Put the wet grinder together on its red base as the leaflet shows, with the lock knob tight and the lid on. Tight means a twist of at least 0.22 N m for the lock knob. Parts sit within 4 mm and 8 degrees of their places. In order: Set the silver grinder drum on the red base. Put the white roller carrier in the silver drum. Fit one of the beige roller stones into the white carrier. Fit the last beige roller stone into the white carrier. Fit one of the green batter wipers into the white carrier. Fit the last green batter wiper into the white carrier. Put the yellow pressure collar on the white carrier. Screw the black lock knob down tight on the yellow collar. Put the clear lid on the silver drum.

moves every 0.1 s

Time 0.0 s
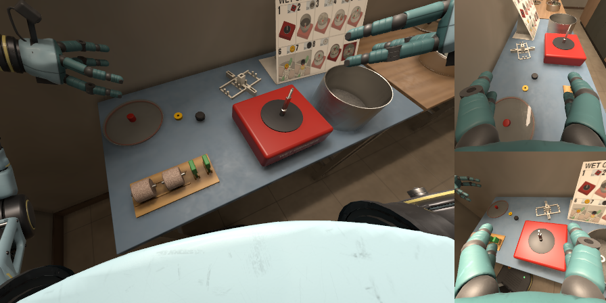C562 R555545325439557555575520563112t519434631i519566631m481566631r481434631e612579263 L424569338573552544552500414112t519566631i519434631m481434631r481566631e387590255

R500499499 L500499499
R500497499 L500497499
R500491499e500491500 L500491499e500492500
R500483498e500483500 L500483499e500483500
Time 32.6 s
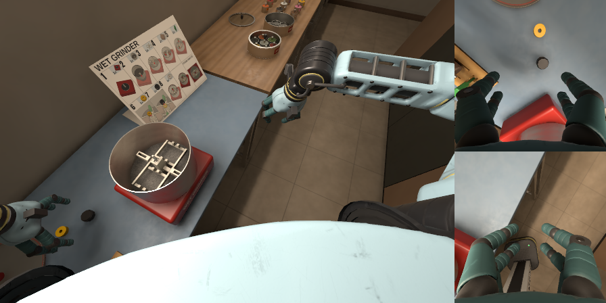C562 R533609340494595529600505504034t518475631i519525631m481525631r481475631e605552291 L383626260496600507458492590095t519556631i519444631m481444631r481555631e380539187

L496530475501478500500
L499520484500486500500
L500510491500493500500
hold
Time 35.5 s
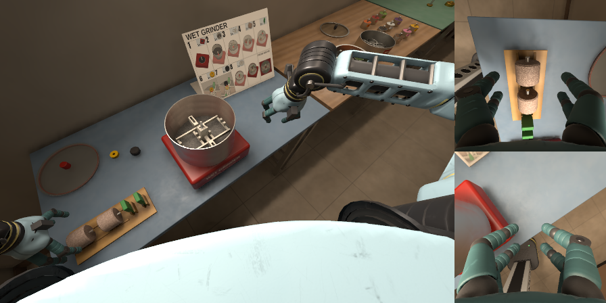C562 R533609340494595529600505504034t518475631i519525631m481525631r481475631e605552291 L382634253495600506440492579095t519555631i519444631m481444631r481555631e381537186

L501512497t500487500i500511500m500511500r500489500
L501520497t500488500i500511500m500511500r500489500
L501525498t500495500i500504500m500504500r500496500
L500527498500500499500t500497500i500504500m500504500r500496500
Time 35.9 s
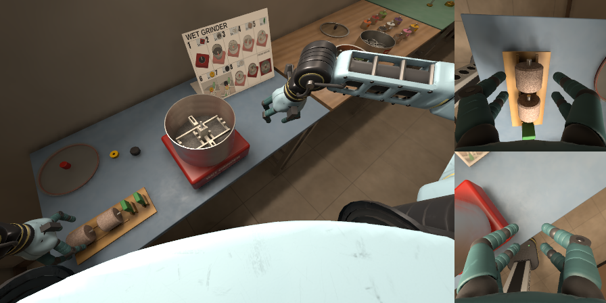C562 R533609340494595529600505504034t518475631i519525631m481525631r481475631e605552291 L382641253495600506440492579072t519543631i519455631m481455631r481545631e379539188

L500525498t500499500i500501500m500501500r500500499
L500521498t500494500i500508500m500508500r500492500
L501515499t500499500i500503500m500503500r500497500
L501509499t500494500i500509500m500509500r500491500
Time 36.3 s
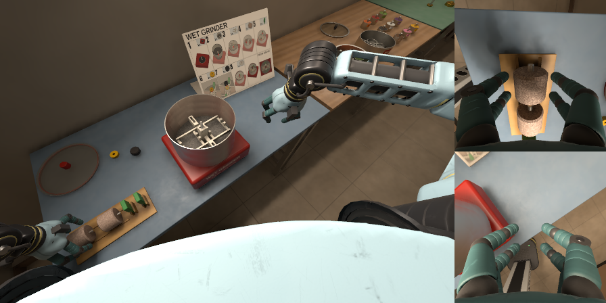C562 R533609340494595529600505504034t518475631i519525631m481525631r481475631e605552291 L382647252496600506440493579064t519539631i519459631m481459631r481541631e376541192

Lt500502500i500499500m500499500r500501500
Li500499500m500499500r500501500
hold
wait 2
Lt500495500i500504500m500504500r500495500
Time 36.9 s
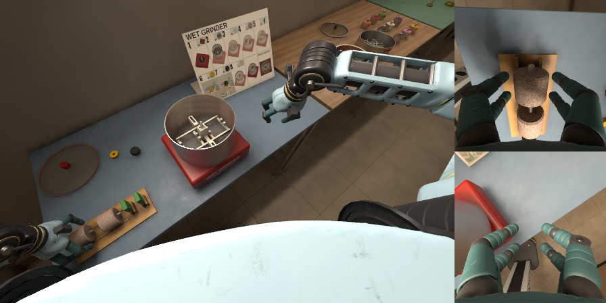C562 R533609340494595529600505504034t518475631i519525631m481525631r481475631e605552291 L382648252496600506440493579065t519541631i519459631m481459631r481541631e375542193

hold
Lt500495500i500504500m500504500
Lt500495500i500505500m500505500r500495500
Lt500495500i500505500m500505500r500495500
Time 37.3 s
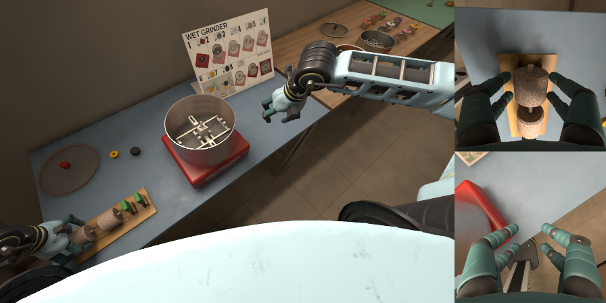C562 R533609340494595529600505504034t518475631i519525631m481525631r481475631e605552291 L382648252496600506440493579056t519536631i519463631m481463631r481536631e375542193

Lt500495500i500505500m500505500r500495500
Lt500499500i500502500m500502500r500498500
Lt500493499i500512498m500512498r500489498
Lt500486497i500523495m500522495r500478495
Lt500481495i500529492m500528492r500472492
L501497499
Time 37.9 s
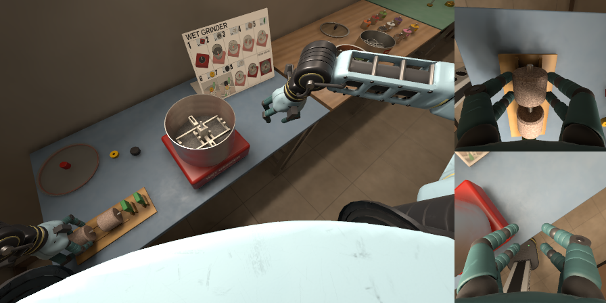C562 R533609340494595529600505504034t518475631i519525631m481525631r481475631e605552291 L382648252496600506440493579049t519532631i519466631m481467631r481532631e375542193

L500493499t500483496
L500484502
L501472508
L504461518
